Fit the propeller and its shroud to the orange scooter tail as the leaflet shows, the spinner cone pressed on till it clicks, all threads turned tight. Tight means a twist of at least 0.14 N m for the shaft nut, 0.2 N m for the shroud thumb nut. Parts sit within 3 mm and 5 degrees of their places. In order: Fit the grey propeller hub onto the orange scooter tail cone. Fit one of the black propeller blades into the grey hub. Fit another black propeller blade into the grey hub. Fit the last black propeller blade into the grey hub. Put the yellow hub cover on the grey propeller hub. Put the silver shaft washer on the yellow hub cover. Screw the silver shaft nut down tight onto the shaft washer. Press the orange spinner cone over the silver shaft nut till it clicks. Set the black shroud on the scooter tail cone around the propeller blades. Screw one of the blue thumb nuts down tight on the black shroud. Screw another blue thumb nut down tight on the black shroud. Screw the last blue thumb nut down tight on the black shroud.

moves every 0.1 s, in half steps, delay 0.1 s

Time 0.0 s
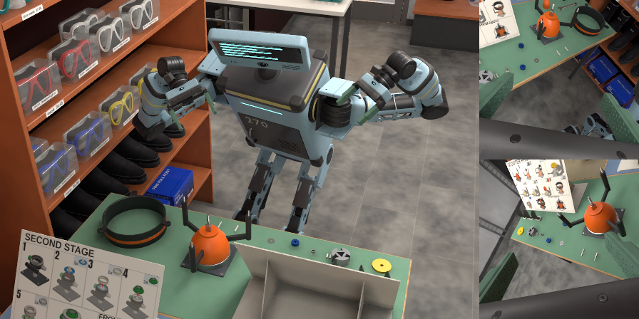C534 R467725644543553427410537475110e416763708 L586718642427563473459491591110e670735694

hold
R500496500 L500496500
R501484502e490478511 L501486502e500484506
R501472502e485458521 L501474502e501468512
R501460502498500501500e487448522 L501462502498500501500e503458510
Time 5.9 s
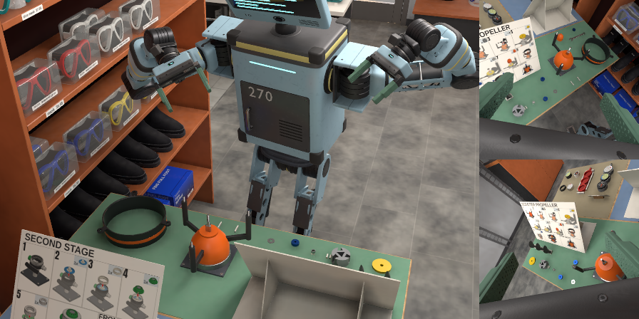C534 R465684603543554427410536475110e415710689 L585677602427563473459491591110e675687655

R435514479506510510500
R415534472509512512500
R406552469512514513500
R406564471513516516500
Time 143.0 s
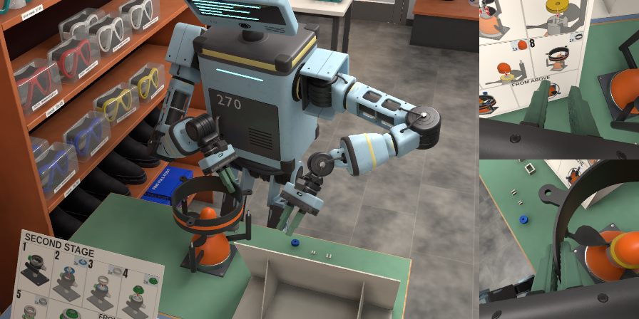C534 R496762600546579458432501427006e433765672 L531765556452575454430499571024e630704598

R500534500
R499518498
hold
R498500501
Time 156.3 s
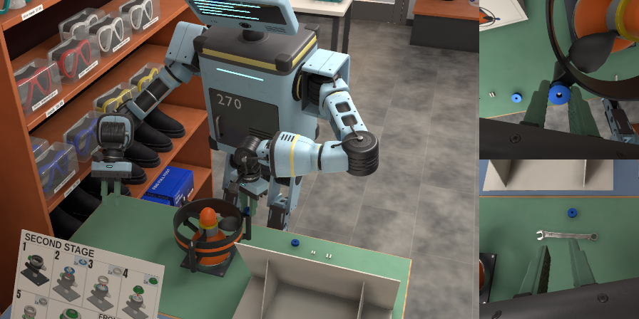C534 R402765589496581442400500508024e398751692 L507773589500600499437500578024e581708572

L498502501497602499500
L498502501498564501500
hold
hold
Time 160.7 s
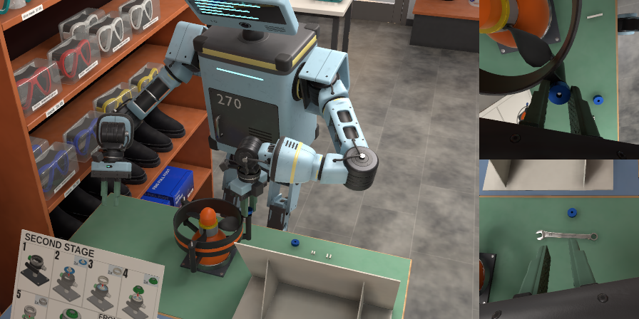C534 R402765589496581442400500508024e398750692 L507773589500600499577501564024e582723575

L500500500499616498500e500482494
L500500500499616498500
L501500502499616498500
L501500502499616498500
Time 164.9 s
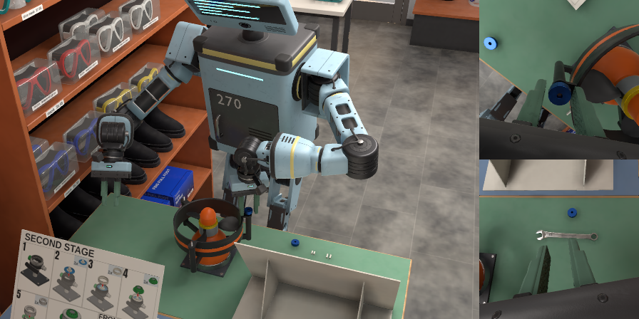C534 R402765589496581441400500508024e398751692 L507774589500600499405500470033e582711572

L500500500503386501500e501506502
L500502500502384499500
L499500498500384500500
L500500500501384502500
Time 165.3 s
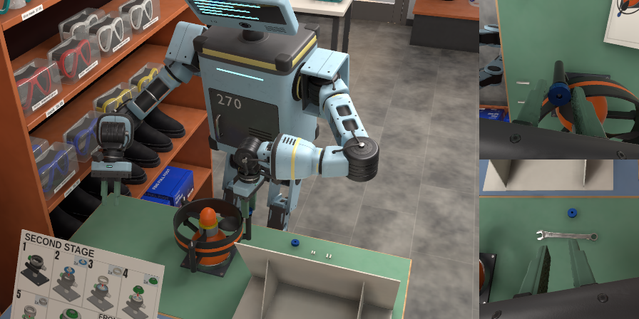C534 R402765589496581441400500508024e398751692 L507774589500600500463500407033e582714573

L500500500501384502500
L500500500500384500500e500508500
L500500500502386499500
L500500500501386502500
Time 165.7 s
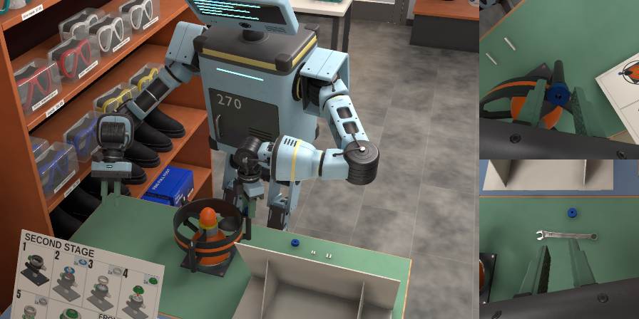C534 R402765589496581442400500508024e398751692 L507774589500600499548499412033e582716573

L500500500501384502500
L500502500501384502500e501510504
L500500500501386502500
L500500500502386499500
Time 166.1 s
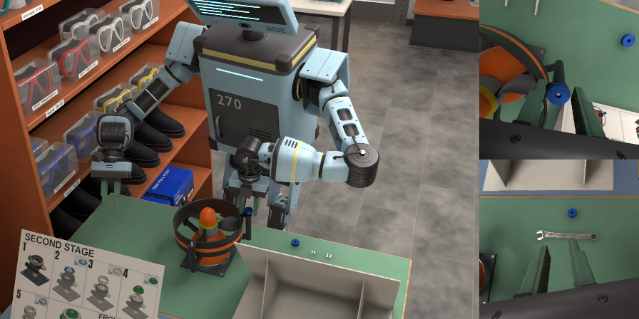C534 R402765589496581441400500508024e398751692 L507774589499600499598500481033e583719574

L500502500502384499500
L500500500501384502500
L500500500501394502467e501508502
L500500500500438500500
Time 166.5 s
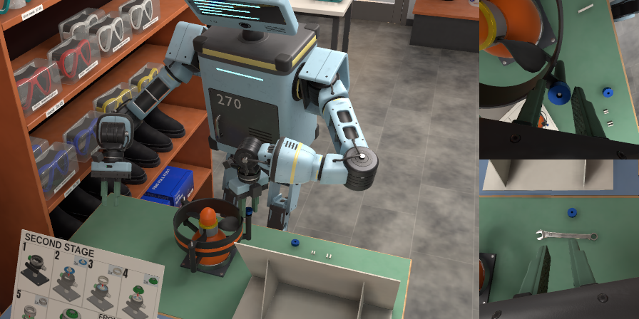C534 R402766589496581442400500508024e398751692 L507774589500600499577501564033e583723575

L500500500500492500500
L500500500500550500500
L500500500499594498500
L500500500497612499500
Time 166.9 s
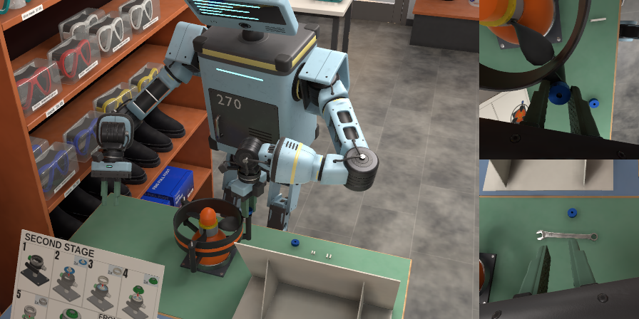C534 R402765589496581441400500508024e398751692 L507774589500600499570501571024e583723575

L500500500500616500500e500482496
L501500502500616500500
L501500502499616498500
L501500502499616498500
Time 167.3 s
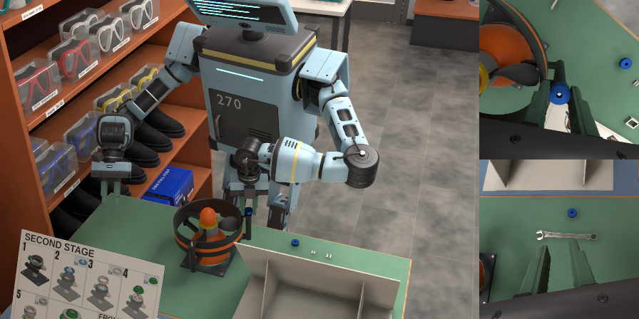C534 R402765589496581441400500508024e398751692 L507774588499600499600501493024e583720574

L503500501499616498500e499482496
L503500501499614498500
L503500501497614499500
L503500501497616499500
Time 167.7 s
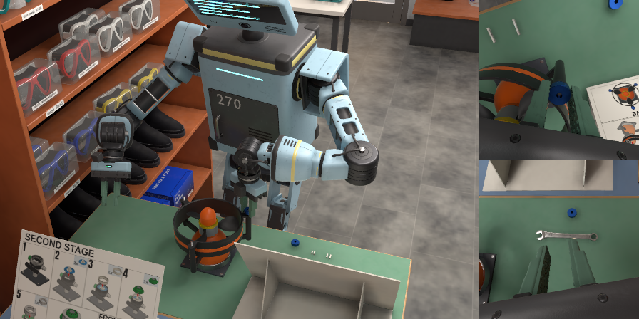C534 R402765589496581441400500508024e398751692 L506774589499600500558500419024e582717573

L503500501497616499500e497484497
L503500501497614499500
L504500499497614499500
L504500499497616499500
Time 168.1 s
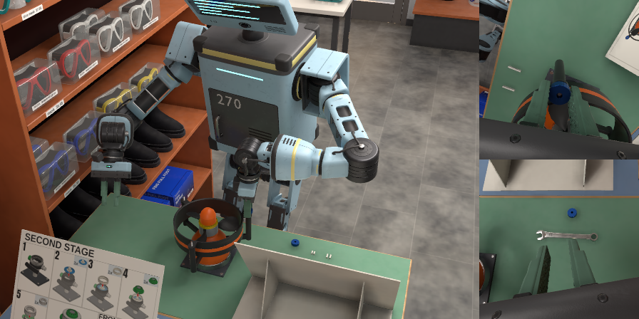C534 R402765589496581441400500508024e398751692 L506774589499600500474500403024e582714573

L504500499497616499500e496484495
L504500499497616499500
L502500499497614499500
L501500497496614500500
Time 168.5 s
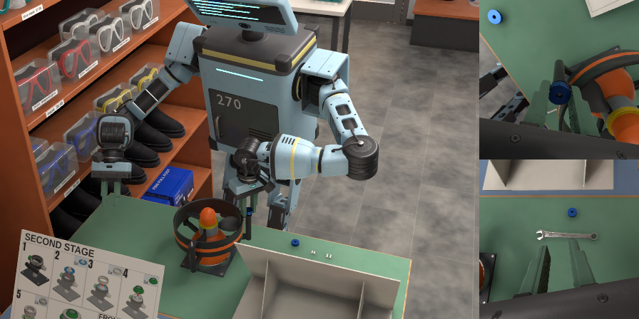C534 R402766590496581442400500508024e398751692 L506774589500600501409500459024e582711572

L501500497497616499500e497484499
L501500497497616499500
L501500497497614499500
L499500498497616499500
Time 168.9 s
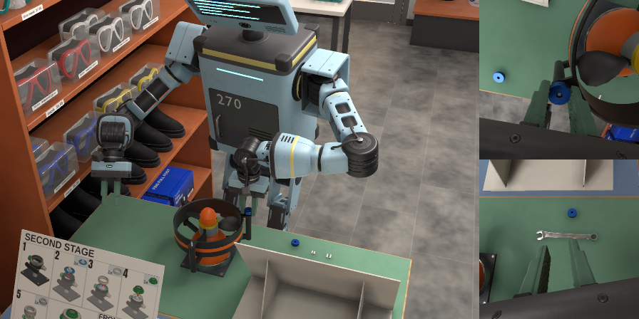C534 R402765589496581441400500508024e398750692 L507774589500600500410500544024e581709572

L499500498497616499500e497486497
L499500498497616499500
L499500498497608499500
L500500500498566501500
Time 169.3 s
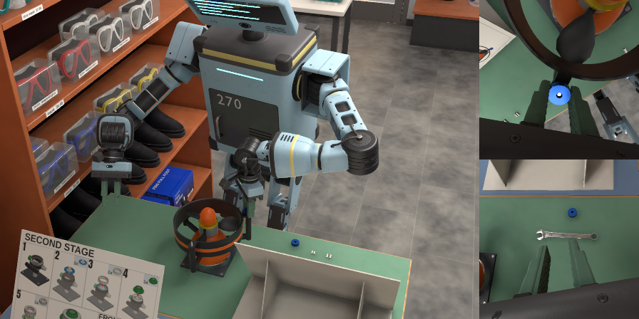C534 R402765589496581442400500508024e398751692 L507774589500600500477500597024e581707571

L500500500498522501500
hold
hold
L498500501498496501510
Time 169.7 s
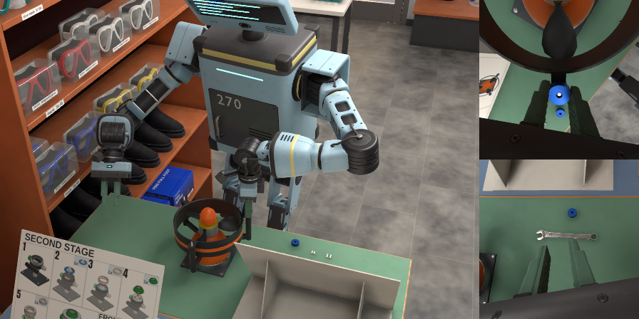C534 R402765589496581441400500508024e398751692 L507774589500600500506500600024e581706571

L498500501498484501509
L500500500500446500500
L500500500500406500500e500502500
L500500500500388500500
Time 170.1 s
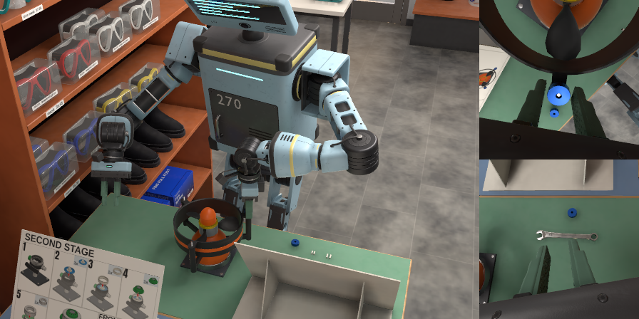C534 R402765589496581441400500508024e398751692 L507774589500600499487501599033e581707572

L500500500500386500500
L500500500500386500500
L500500500501384502500
L500500500501384502500e503506501
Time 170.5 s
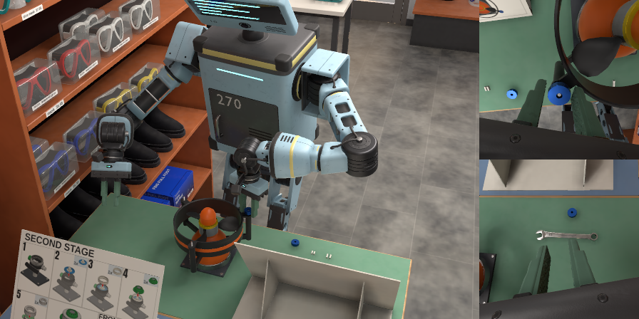C534 R402765589496581442400500508024e398751692 L507774589501600499416501554033e581709572

L502500499500386500500
L499500498500386500500
L500500500501384502500
L500500500501384502500
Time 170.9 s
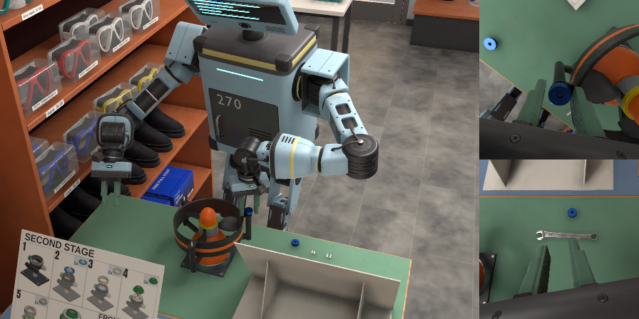C534 R402765589496581441400500508024e398751692 L507774589500600499405500470033e582711572

L500500500503384501500e501506502
L500500500502386499500
L500498500500386500500
L500500500501384502500
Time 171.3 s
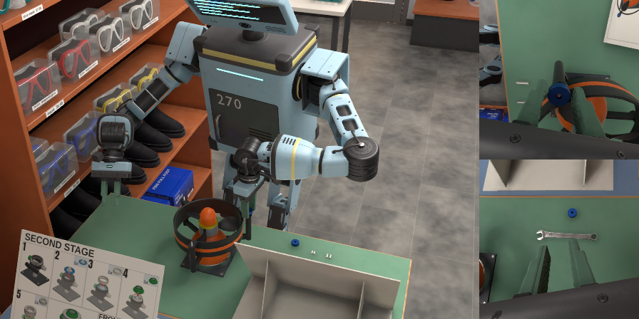C534 R402765589496581441400500508024e398751692 L507774589500600500462500407033e582713573

L500502500501384502500
L500500500500386500500e501508502
L500500500502386499500
L500500500501386502500
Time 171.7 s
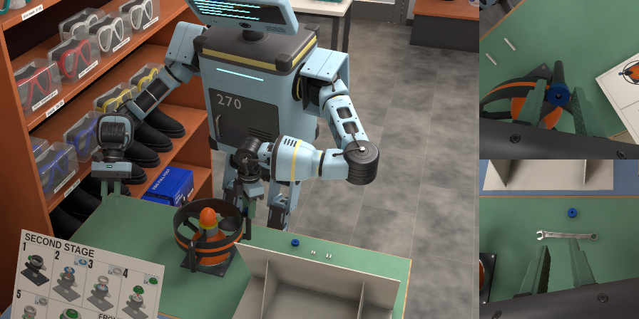C534 R402765589496581442400500508024e398751692 L507774589500600499548499412033e582716573

L500502500501384502500
L500500500501384502500e501510502
L500500500501386502500
L500498500501386502500
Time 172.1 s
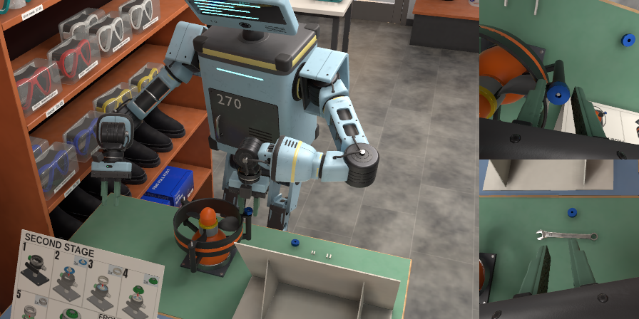C534 R402765589496581442400500508024e398751692 L507774589500600499598500481033e583719574

L500498500502384499500
L500500500502384499500
L500502500501394502467e501510502
L500500500501438502500
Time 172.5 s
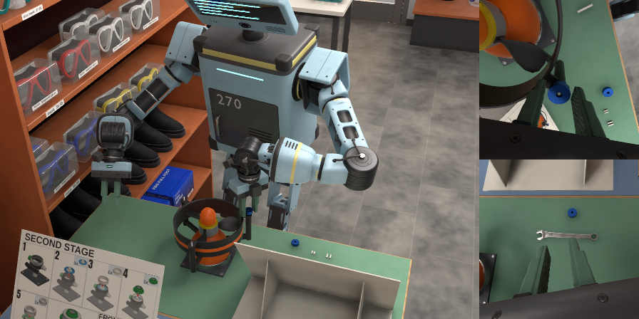C534 R402765589496581441400500508024e398751692 L507774589500600499577500564033e582723575

L500498500500492500500
L500498500498550501500
L500498500498594501500
L500498500499614498500
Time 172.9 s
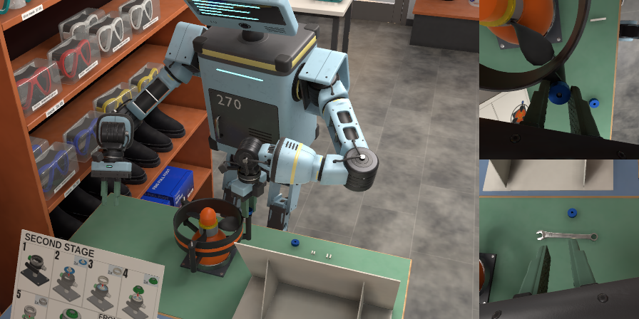C534 R402765589496581441400500508024e398751692 L507774589500600499570501571024e583723575

L500498500499616498500e499480496
L501498502499616498500
L501498502497614499500
L501498502499614498500
